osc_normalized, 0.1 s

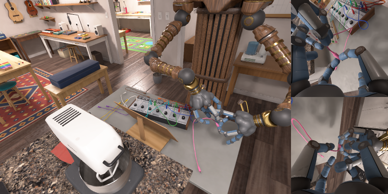R 668 230 263, -9 57 -82, 61 68 40, 51, tips 0 -36 179, 36 0 179, 0 35 179, -36 0 179. L 661 271 201, 12 -81 -58, -99 -15 0, 4, tips 0 11 163, 124 0 172, 0 -12 163, -124 0 173. Base. Camera 1343 325 879, -62 -51 -59, -58 81 -9

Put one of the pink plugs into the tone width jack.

[-0.008, 0.037, -0.063, 0.000, 0.000, 0.000, 0.47, 0.000, 0.000, 0.000, 0.000, 0.000, 0.000, 0.000, 0.000, 0.000, 0.000, 0.000, 0.000, 0.000, 0.000, 0.000, 0.000, 0.000, 0.000, 1.00, 0.000, -0.001, -0.006, -0.010, 0.000, 0.005, 0.000, 0.006, -0.012, 0.010, 0.000, 0.005, 0.000, 0.000, 0.000]
